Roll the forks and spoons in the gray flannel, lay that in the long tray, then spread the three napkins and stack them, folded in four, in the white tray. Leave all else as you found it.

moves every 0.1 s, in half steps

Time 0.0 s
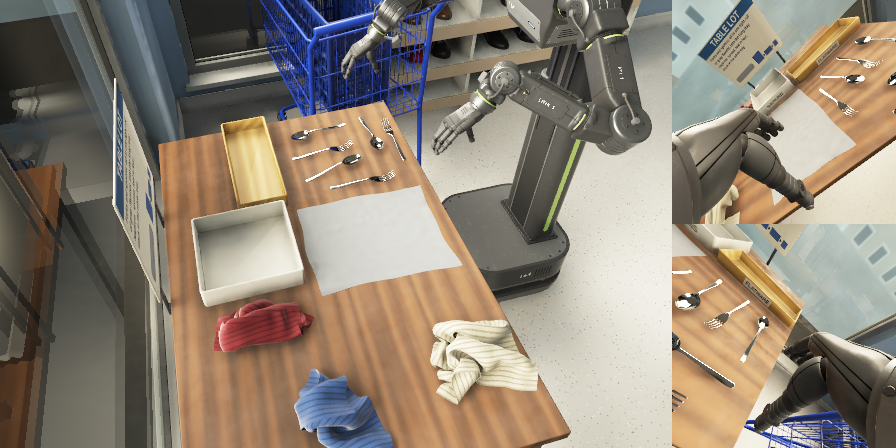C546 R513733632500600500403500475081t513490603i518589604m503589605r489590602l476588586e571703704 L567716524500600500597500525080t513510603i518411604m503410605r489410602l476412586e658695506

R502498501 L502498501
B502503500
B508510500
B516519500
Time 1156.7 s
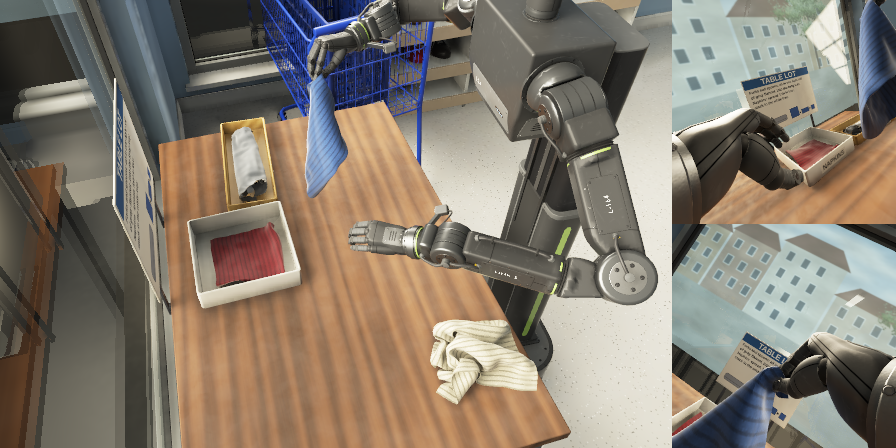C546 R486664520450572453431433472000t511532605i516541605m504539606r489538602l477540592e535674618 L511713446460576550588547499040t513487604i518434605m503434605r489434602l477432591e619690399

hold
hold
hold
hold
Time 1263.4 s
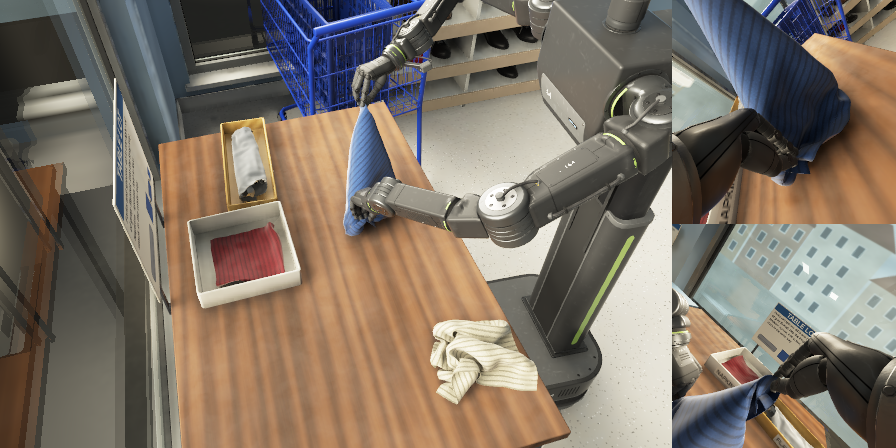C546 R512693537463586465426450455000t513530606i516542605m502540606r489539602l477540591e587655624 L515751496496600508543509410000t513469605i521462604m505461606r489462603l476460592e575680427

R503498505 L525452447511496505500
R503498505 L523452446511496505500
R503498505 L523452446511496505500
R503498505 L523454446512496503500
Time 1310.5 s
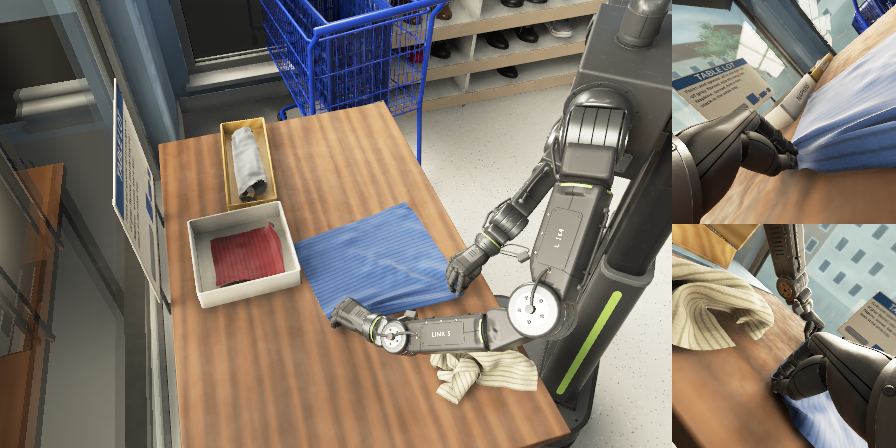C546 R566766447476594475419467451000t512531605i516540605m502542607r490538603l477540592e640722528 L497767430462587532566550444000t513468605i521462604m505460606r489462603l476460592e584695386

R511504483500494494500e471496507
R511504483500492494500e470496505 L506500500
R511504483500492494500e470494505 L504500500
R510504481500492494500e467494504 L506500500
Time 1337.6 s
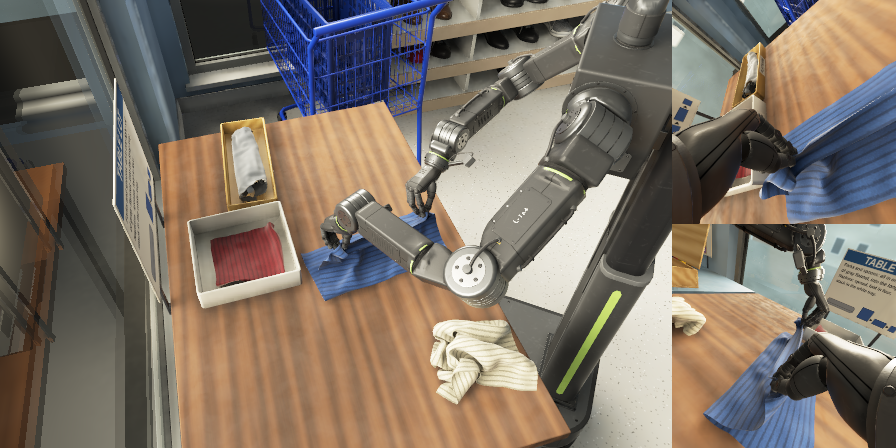C546 R548745492504590456413482454000t512531605i516541605m503540607r490538602l477540592e619703575 L498745468507599490555488417000t511467605i520461604m502458606r489462602l477460592e557688399

R487528539496502495500 L489528532
R489530539 L488530530497498499500
R490532534496504495500 L491532527
R490536530 L492534523
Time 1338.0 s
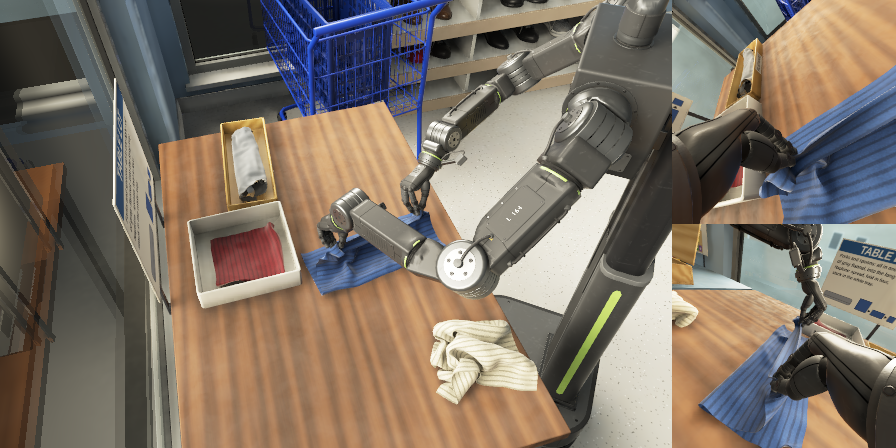C546 R545751499506589454412483456000t512531605i516541605m503540607r490538602l477540592e618701577 L496751474508599489555486418000t511467605i520461604m502458606r489462602l477460592e555692406

R492538524496504495500 L495536519498500501500
R495540521496502495500 L494538517496500500500
R495540521496502495500 L496538517
R495540521496502495500 L496538517496498500500
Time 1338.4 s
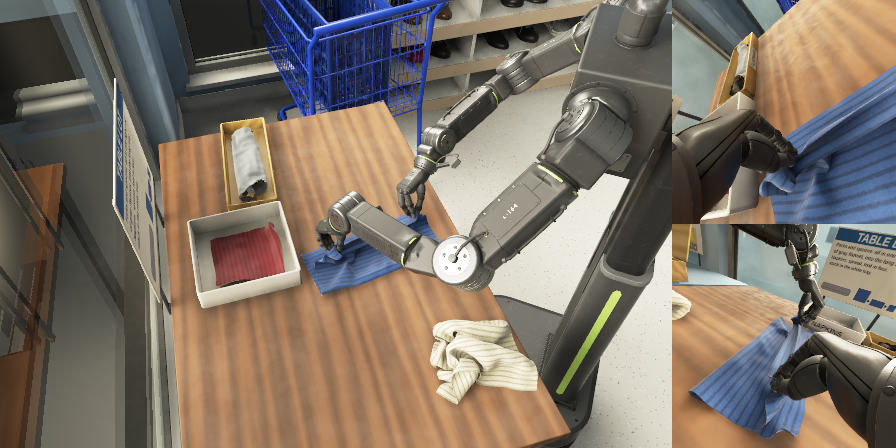C546 R543758502508587452411484457000t512531605i516541605m503540607r490538602l477540592e617701577 L494758477509599487555485418000t511467605i520461604m502458606r489462602l477460592e554695412

R496536519496502495500 L497536514
R498532516 L496532512497498499500
R498526511499502496500 L497524510
R499518509 L498516507
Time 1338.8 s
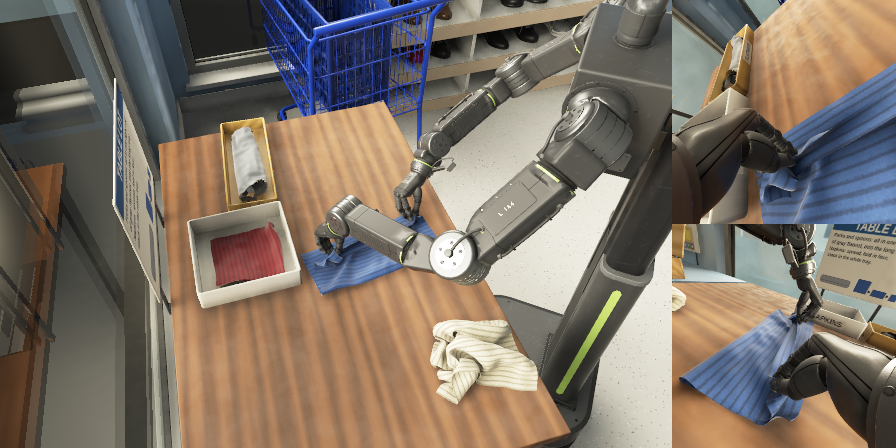C546 R542763505509586450410486458000t512531605i516541605m503540607r490538602l477540592e617702575 L494763479510599486556483419000t511467605i520461604m502458606r489462602l477460592e554697417

hold
R503504503
hold
hold
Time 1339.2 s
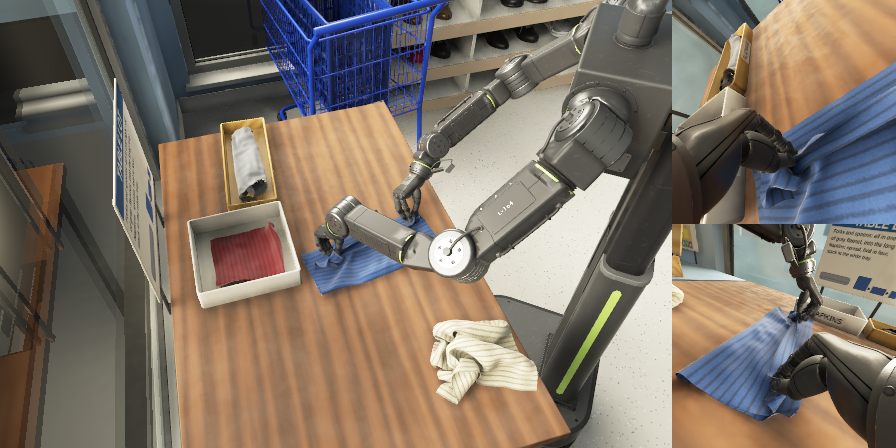C546 R542765506510586450410486459000t512531605i516541605m503540607r490538602l477540592e617703574 L493765479510599486556483419000t511467605i520461604m502458606r489462602l477460592e554697418

hold
R505490496 L504492494
R507482491 L506482489
R511470483 L510470481
R514460475e495486515 L514460475
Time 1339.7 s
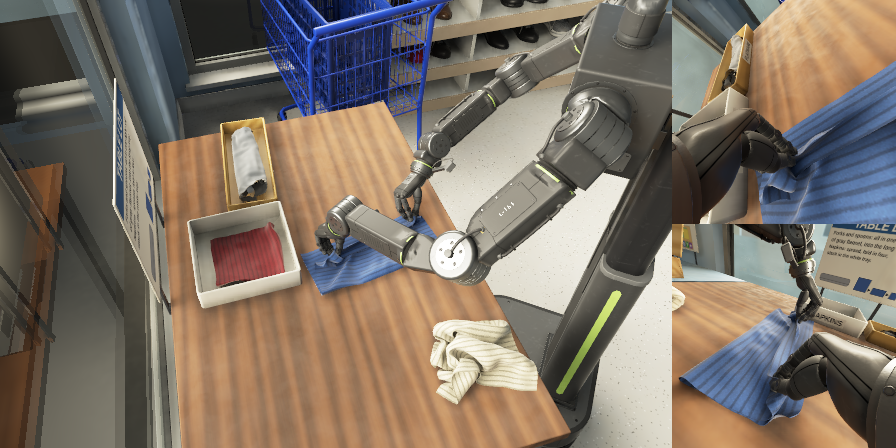C546 R543763505510586450410486459000t512531605i516541605m503540607r490538602l477540592e617702575 L494763478509599486556483419000t511467605i520461604m502458606r489462602l477460592e554697415

R515454473 L516454468
R515452473 L516452468
R515452473 L516452468
R517452472 L516452468
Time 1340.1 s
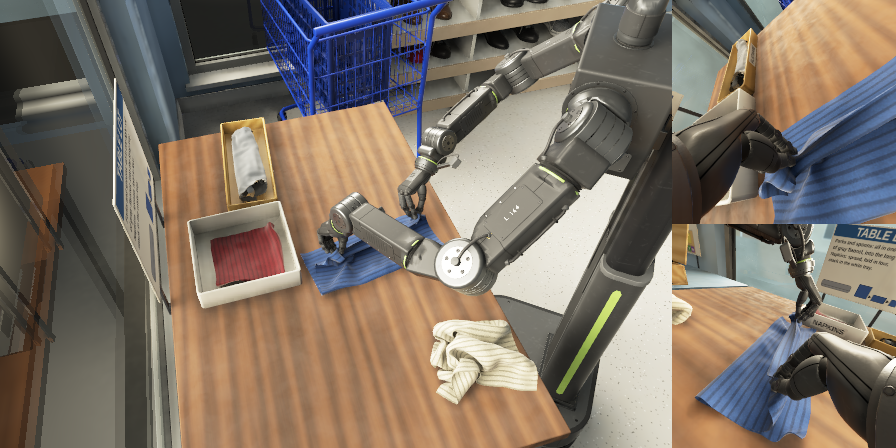C546 R545755500510586450410486459000t512531605i516541605m503540607r490538602l477540592e617701577 L496755473509599486556483419000t511467605i520461604m502458606r489462602l477460592e555694408

R516456470 L516454468
R516458470 L516458468e511486468
R516464470 L516462468e514492471
R516468470 L517468467e517494472
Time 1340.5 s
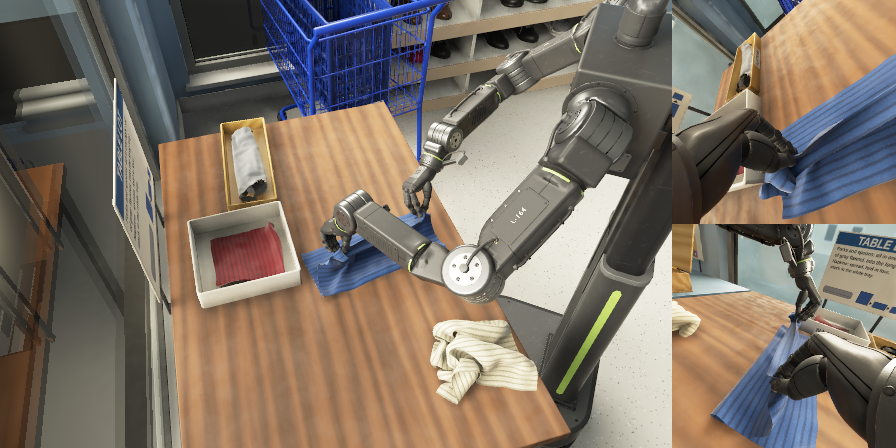C546 R547748495510586450410486459000t512531605i516541605m503540607r490538602l477540592e617701577 L498748468509599486556483419000t511467605i520461604m502458606r489462602l477460592e557691401

R518472469 L517470467e514490471
R517476472 L516474470e513488473
R514484480 L513482478e508492482
R506494493 L506494489
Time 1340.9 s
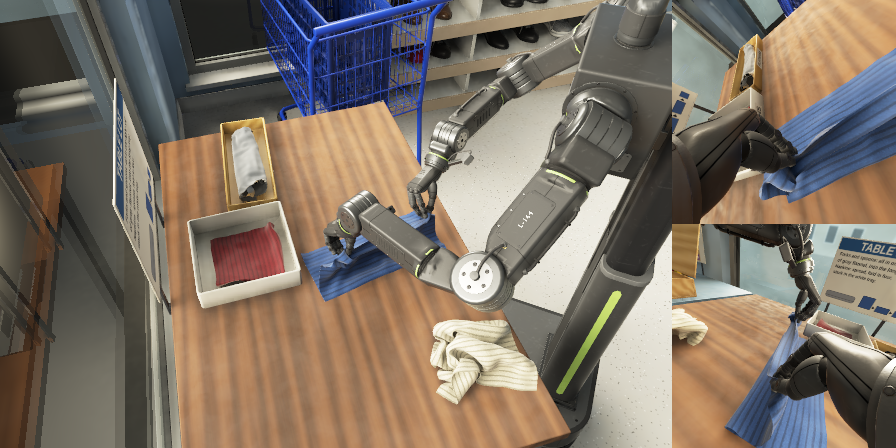C546 R549744490510586450410486459000t512531605i516541605m503540607r490538602l477540592e618703575 L501744463509599486556483419000t511467605i520461604m502458606r489462602l477460592e560689396

R499510509 L498510507
R493524522 L493524520
R491534531 L488532530
R488536535 L489534532
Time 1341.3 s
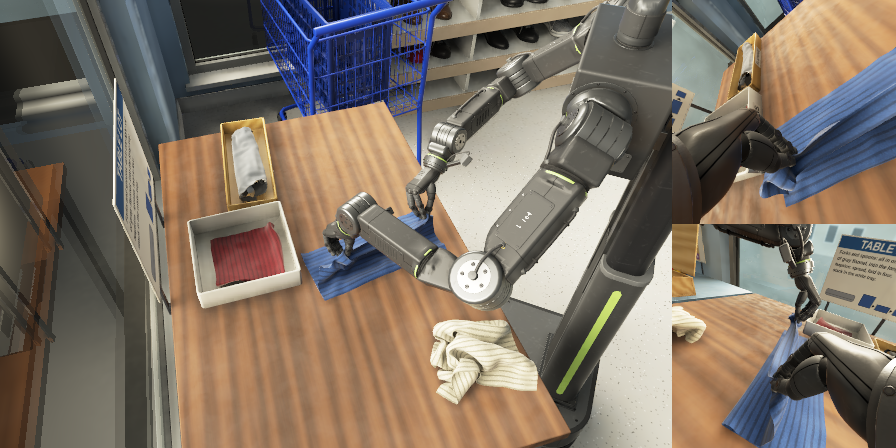C546 R548747492510586450410486459000t512531605i516541605m503540607r490538602l477540592e618702576 L500748465510599486556483419000t511467605i520461604m502458606r489462602l477460592e559691399

R490538534 L490534530
R492538529 L490534525
R494538524 L493536520
R495536519 L494536517
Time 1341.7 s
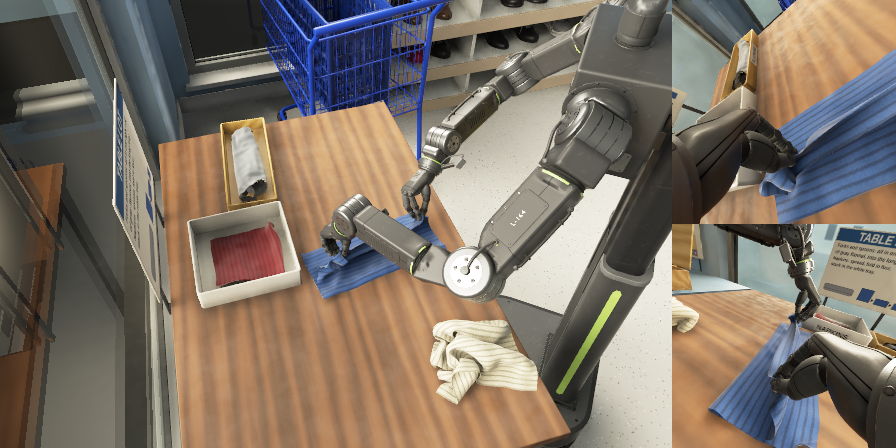C546 R546754497510586450410486459000t512531605i516541605m503540607r490538602l477540592e617702576 L498754469510598486556483419000t511467605i520461604m502458606r489462602l477460592e558695405

R496536519 L495536515
R496538517 L497534514
R496538517 L496534512
R496536517 L496534512
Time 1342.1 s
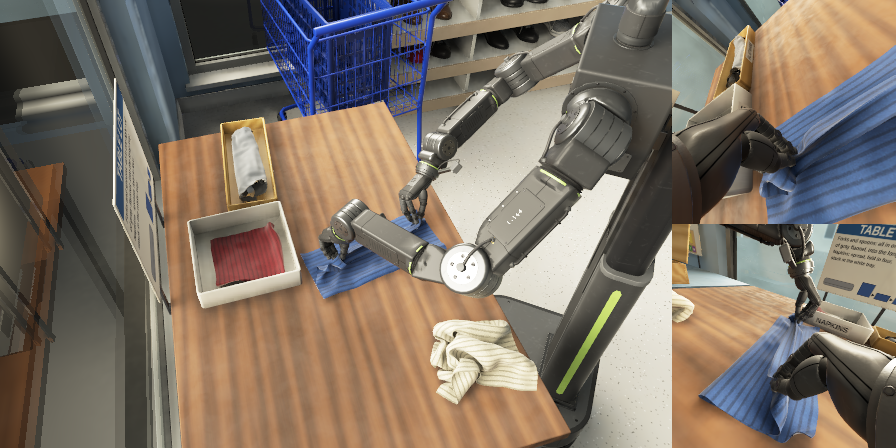C546 R545760499510586450410486459000t512531605i516541605m503540607r490538602l477540592e616702575 L497760472510599486556483419000t511467605i520461604m502458606r489462602l477460592e558698410

R497530514 L497530510
R498524511e493498494 L499522509
R501516508e495498498 L500512504
Re496496500
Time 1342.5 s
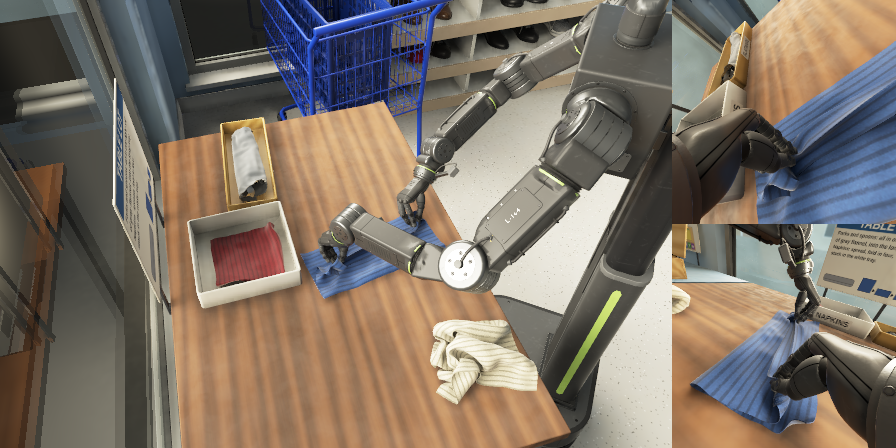C546 R544764501510586450410486459000t512531605i516541605m503540607r490539603l477540592e615702574 L496764473510598486556483419000t511467605i520461604m502458606r489462602l477460592e558699413

hold
hold
hold
Rm501492496
Rt502514494i501495498m501499497r499505500l499505501 Lt503485494i497504498m501501498r500495501l499495501
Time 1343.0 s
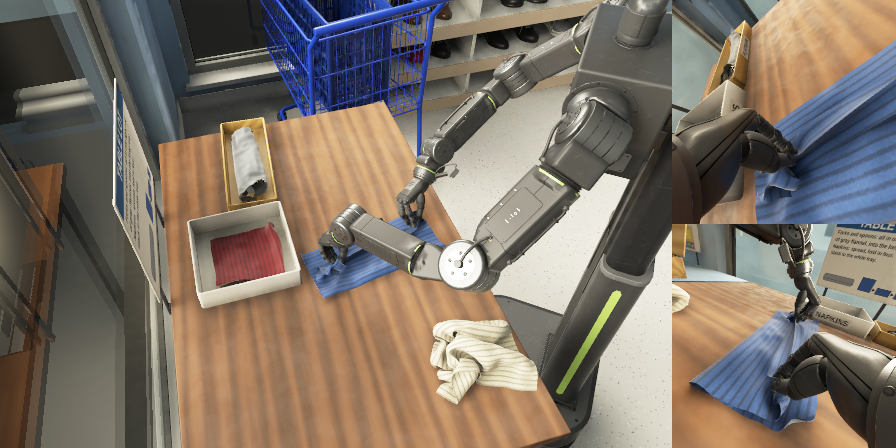C546 R544764501510586450410486459000t512531605i516541605m502540607r489539603l477540592e615702574 L496765473510599486556483419000t511467605i520461605m502458606r489462602l477460592e558699413

Rt501499498i501509500m500511499r499513501l498517501 Lt502502499i499492501m501491500r499489501l498487501
Rt501488500i501517501m502518499r499519500l500520500 Lt502513500i500481502m501486500r500482501l500478501
Rt501486500i500519500r500513499l501514499 Lt503515499i500480501m501487499r500484499l501483500
Rm501512500r501507499 Li499484499m501489499r501489499l502492499
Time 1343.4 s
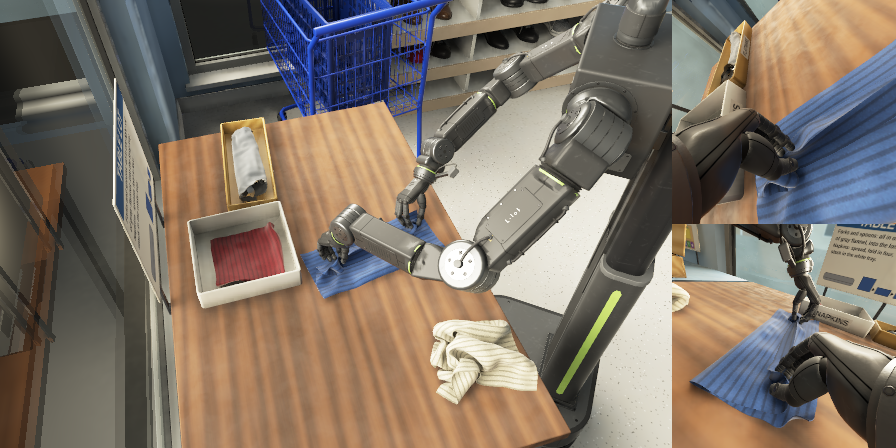C546 R544765501510586450410486459020t513523604i518555606m503555605r488555603l476558592e615702574 L496765473510599486556483419017t513476605i519447607m503446606r489446603l476441593e558699413

Rt500495500i500506500m500505500r501506499l501504499 Lt500506500i499493499m501494500r501494499l501497499
Ri500501500 Lt500501500i499498499
Rl500503500 Lr500499500
Rr500501500
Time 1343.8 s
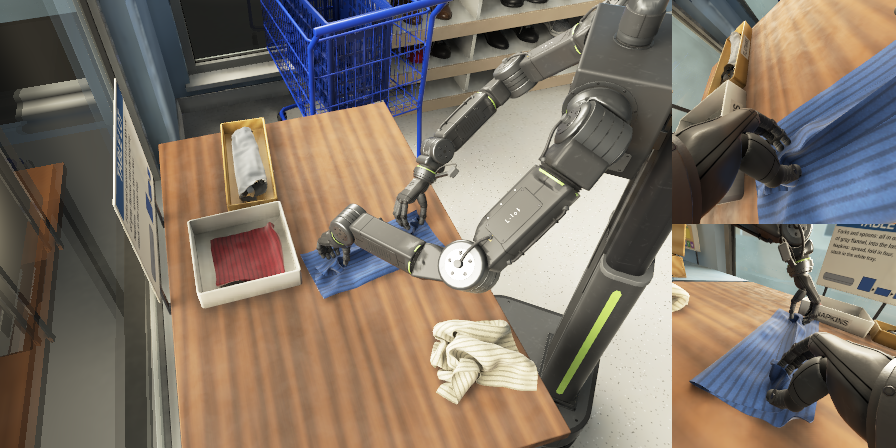C546 R544765501510586450410486459030t513518604i518561606m503560605r489561602l477562592e615702574 L496765473510599486556483419028t513481604i518440605m504440605r490440602l477438592e558699413

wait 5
L503498501
hold
hold
R501496502 L501498504
R500494506 L499496509
R497492510 L497494514
R497490514 L496490517
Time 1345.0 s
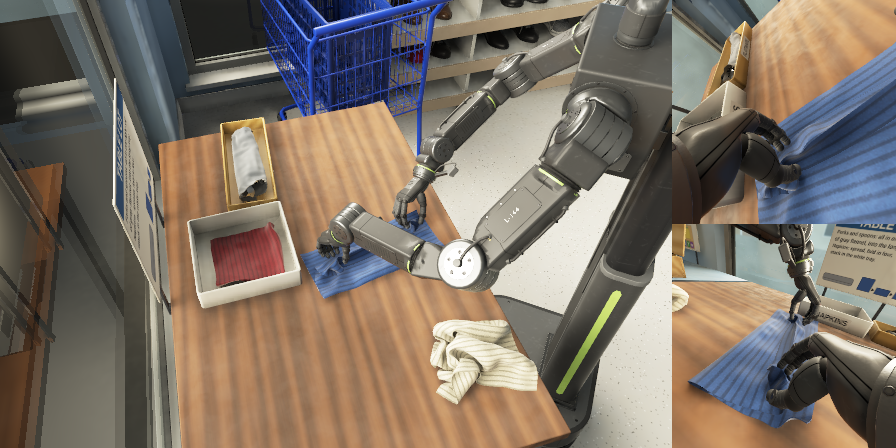C546 R544764502510586450410486459030t513518604i518561606m503560605r489561602l477563592e615701575 L495764474510599486556483419028t513481604i517440605m504440605r489440602l477438592e558699414

R495488515 L495490519
R496488517 L495490519
R496488517 L493490522
R495486519 L493488522
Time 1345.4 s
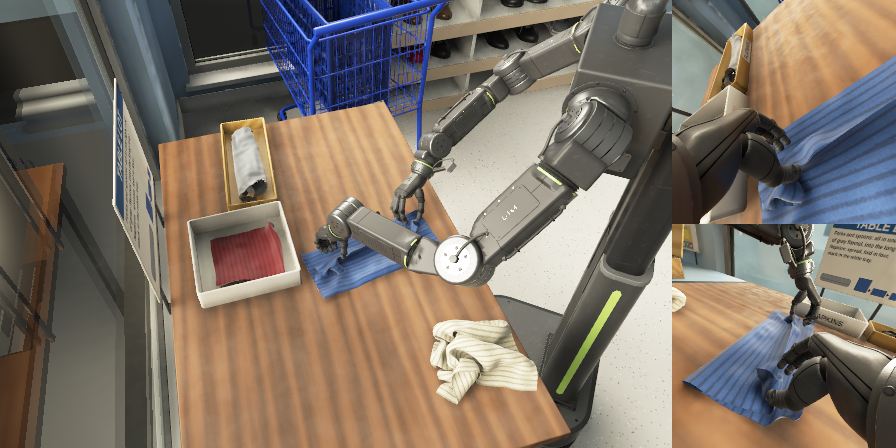C546 R543763505510586450410486459030t513518604i518561606m503560605r489561602l477563592e615700576 L494763477510598486556483419028t513481604i517440605m504440605r489440602l477438592e556699417

R493486520 L492486523
R493484522 L492484523
R493484522 L492484524
R493482522 L492482524
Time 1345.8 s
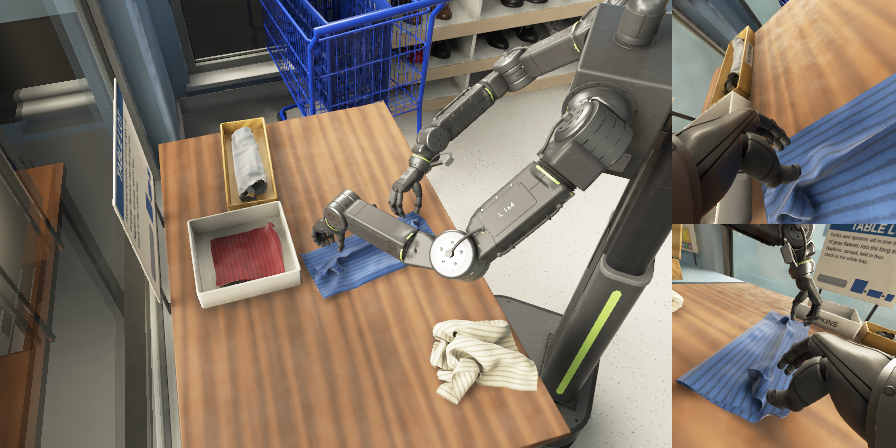C546 R541760508510586450410486459030t513518604i518561606m503560605r489561602l477563592e615699578 L492761481510599486556483419028t513481604i517440605m504440605r489440602l477438592e555699420

R494480517503500501500 L497480520503498503500
R495476515505500502500 L498474516507494506500
R496470512510502503500 L504468509510490509500
R497464510514502503500 L508464505513488512500e526520484
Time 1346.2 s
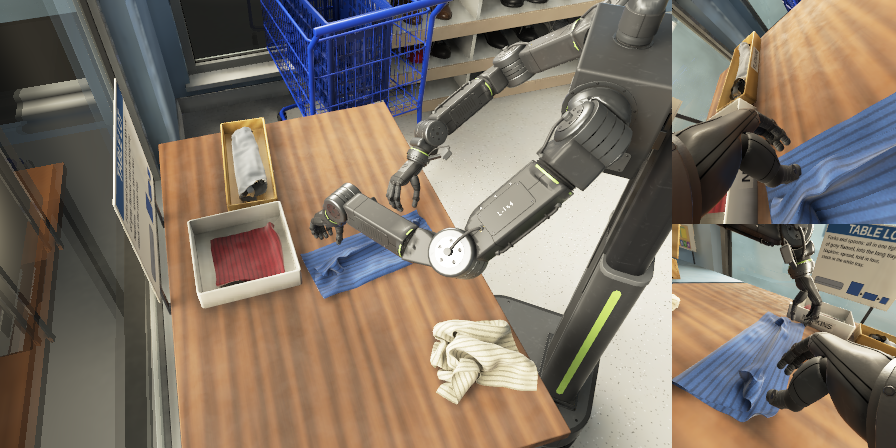C546 R540757511509587452410487459030t513518604i518561606m503560605r489561602l477563592e615697580 L491757484508599489558486420028t513481604i517440605m504440605r489440602l477438592e554699420

R498460507517502504500 L511460502516486513500e543536490
R498460507519502504500 L511460502518486514500e556548500
R500460506519502504500 L511460500518486514500e559548509
R498460507519502504500 L511462500517486515500e557546514
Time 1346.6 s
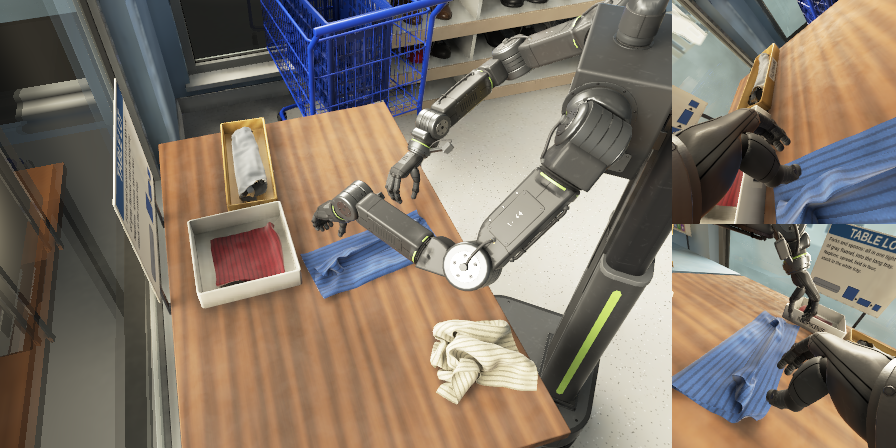C546 R539751513507592461410489459030t513518604i518561606m503560605r489561602l477563592e614693583 L493751485500600499565499424028t513481604i517440605m504440605r489440602l477438592e563705418

R500466504514502503500 L508466499513488512500e549538515
R500474504511502502500 L508474499510490509500e537528513
R501484502 L506484498507492506500
L504492500503496503500
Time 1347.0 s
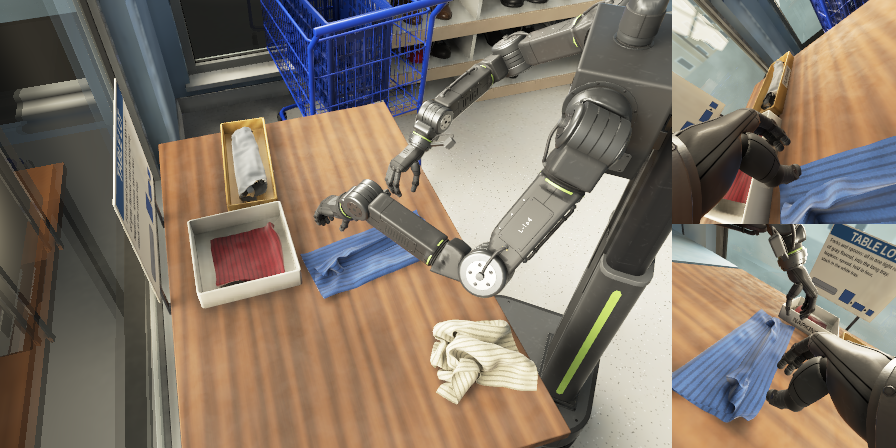C546 R539746514505595468409491459030t513518604i518561606m503560605r489561602l477563592e614692585 L493746485494600506569508428028t513481604i517440605m504440605r489440602l477438592e570711420

hold
hold
hold
R505500496502504499500t500503500i500496500m500497500r500498500l500497500 L502500495500502500500t500498500i500502500m500503499r500503500l500502500
R507500491504510499500t500509500i500494500m500495500r500492500l500492500 L503500490500504500500t500496500i500507500m500505499r500505500l500504500e503504503
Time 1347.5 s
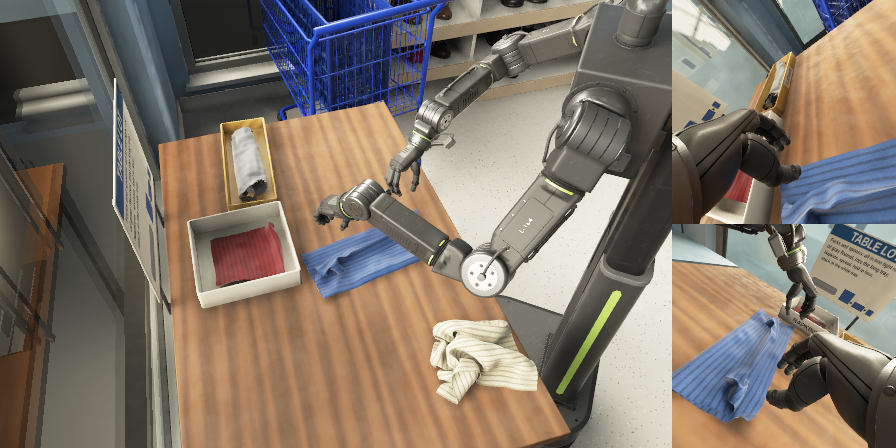C546 R539746514505595468409491459030t513518604i518561606m503560605r489561602l477563592e614692584 L493746485494600506570509429028t513481604i517440605m504440605r489440602l477438592e570711420

R509500486508520499500t500505500i500494500m500495500r500490500l500495500 L504500481497508499500i500509500m500505500r500505500l500504500e505504502
R512500480510528498500t500505500i500494500m500494500r500495500l500495500 L505500479497510499500t499496500i500504500m500504500r500505500l500505500e504504500
R513498478513532499500t500504500i500495500m500495500r500496500l500496500 L503502475497512499500t499497500i500504500m500504500r500505500l500505500e502498493
R512500476512534498500m500496500 L502502473497512499500t500497500m500504500l500505500
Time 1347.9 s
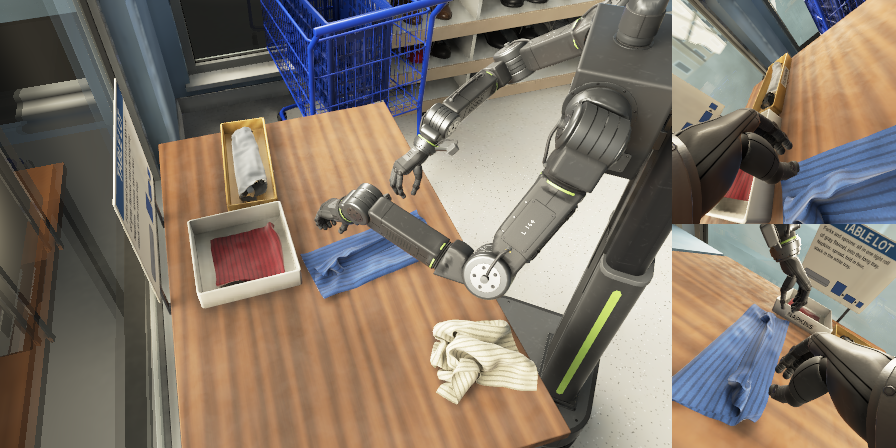C546 R540746511502596473404494472015t513525605i518552606m503553606r489553602l476555592e616697581 L494746482495600505566508425016t513476604i517447605m504446605r489447602l476444592e571711419

R512500476512534498500t500503499i500497499e501530463 L502502473497512499500t500497500
R511500474512534498500t501508498i500495499m500497499 L502500473497512499500t500499500m499500500
R512500476514534499500t500501500i500501500m500499500 L502502473497512499500t501493498i500504499m500501499
R512500476514534499500i500502500 L503502475499512498500t500499500i500501500m499500500
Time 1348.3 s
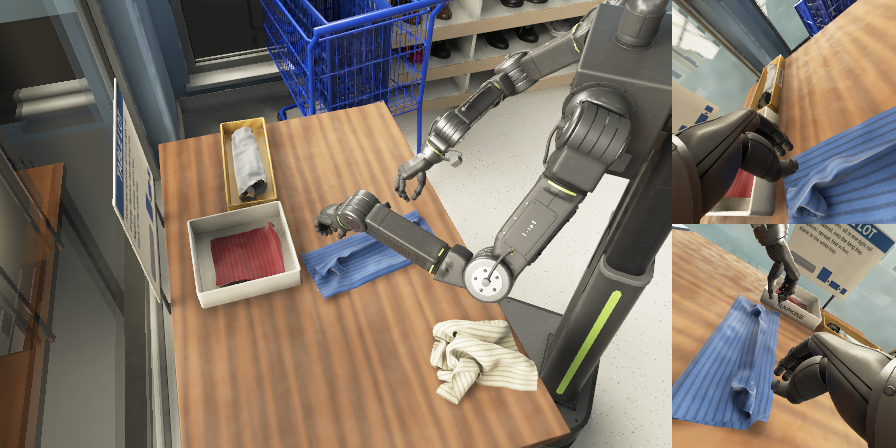C546 R542746507499598479400497490005t513531603i518548605m503550605r489551602l476553592e616702575 L494747478496600504561506421010t513473604i517450605m503449605r489449602l476447592e571710416

R512500476514534499500t499497501m500501500 L505502474499512498500t500494498i500503499m500502499
R512498476513534499500 L504500473499512498500t501489496i500505498m500504499
R512498476512534498500 L504500473497512499500t500501500i500499500m500499500
R510496470510532498500e472506455 L503502475497512499500t500498500i500501500m501500500
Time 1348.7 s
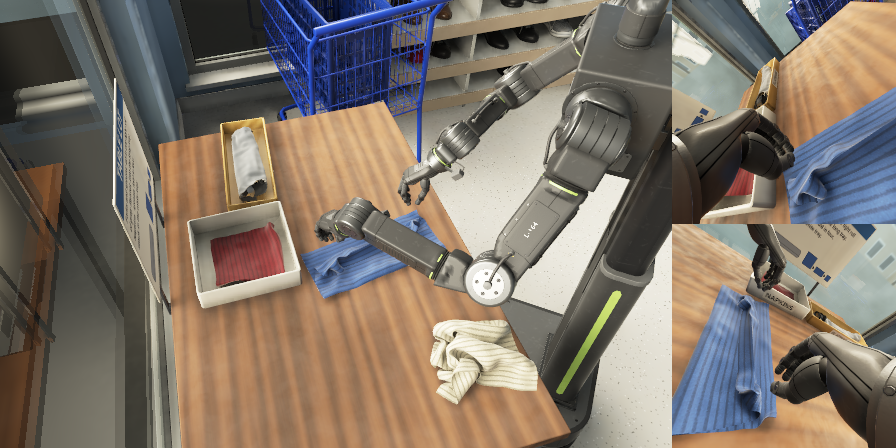C546 R543746503497599487401498510010t513529604i518551605m503551605r489551602l476553592e615706567 L494747473497600504555505417000t513465601i517454604m503451604r489449602l476447592e570708413

R511496461507526497500e404432490 L504502477497510499500t500495499i500503499m500501500
R511498472510524498500e352362510 L503502480497510499500t501491497i500505498
R510502487512526498500e333320501 L503500480497508499500t499507502i500495501m500499501
R508506499513530495500e349316460 L504502481497510499500
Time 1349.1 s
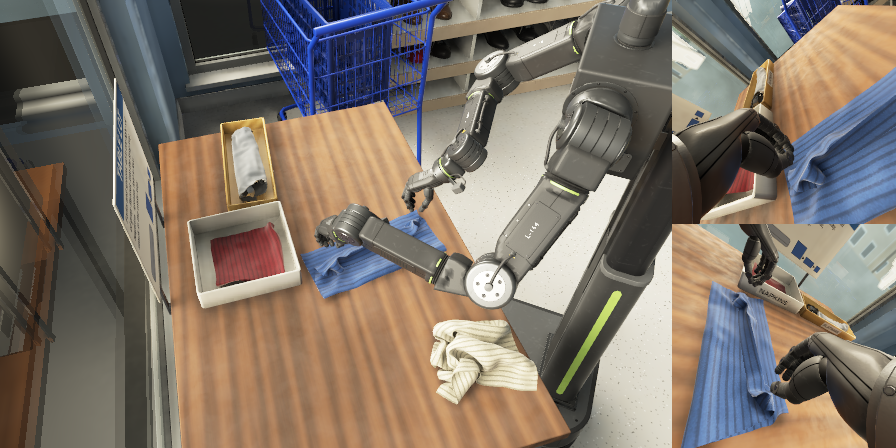C546 R545746497496600492403498525010t513528604i518551605m503551605r489551602l476553592e596691565 L494748469498600503550503413000t513464602i518454604m503452604r489449602l476447592e569707411

R510504498513532495500e380340424 L504502477497510499500
R511508489513528495500e417380414 L505506474499510498500
R512514482511522496500e450430414 L503514469
R512524476507514497500e477480430 L503524469500504500500
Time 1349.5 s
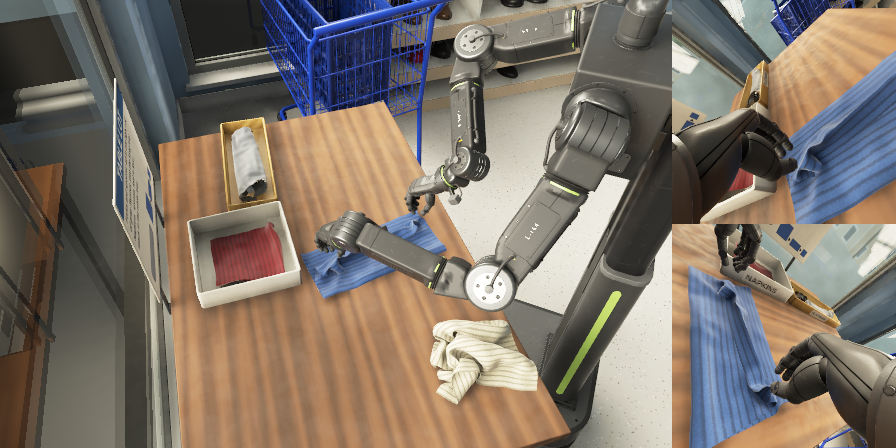C546 R546748496497600500408498540010t513528604i518551605m503551605r489551602l476553592e580670553 L494749465499600502545502411010t512472604i517449605m504450605r489449602l476447592e569706408

R513534473e495512448 L502532467e502492484
R516540470 L502536467e502492484
R516542470 L502536467
R514540471 L502534471
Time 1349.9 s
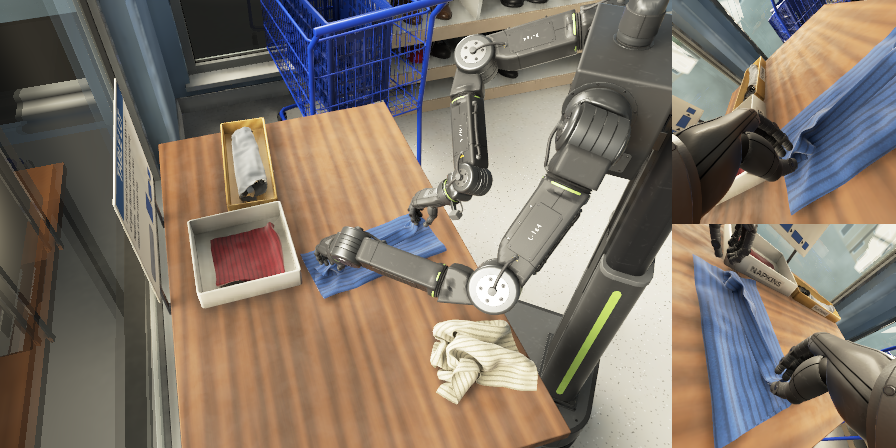C546 R548755491498600502410498543010t513528604i518551605m503551605r489551602l476553592e580673545 L494755459499600502544503410010t512472604i517449605m504450605r489449602l476447592e570705406

R511536479e514540482 L502532478
R508530488e516540492 L502528489
R506526498e517536500 L501526497
R503524503e516532502 L501524502
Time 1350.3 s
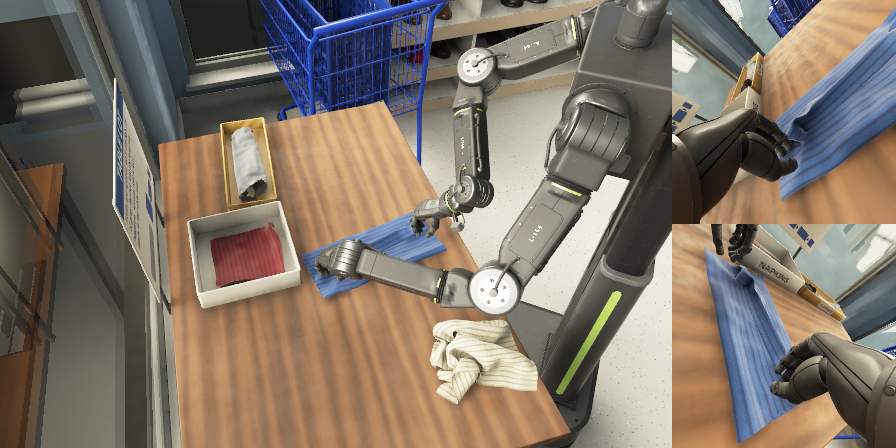C546 R549760488498600502410498543010t513528604i518551605m503551605r489551602l476553592e582679542 L494760456499600502545503411010t512472604i517449605m504450605r489449602l476447592e571705406

R503524503e516530502 L499522503
R503524501e516528502 L501522502
R503522501e515528501 L501520502
R503518501e516526502 L501518502
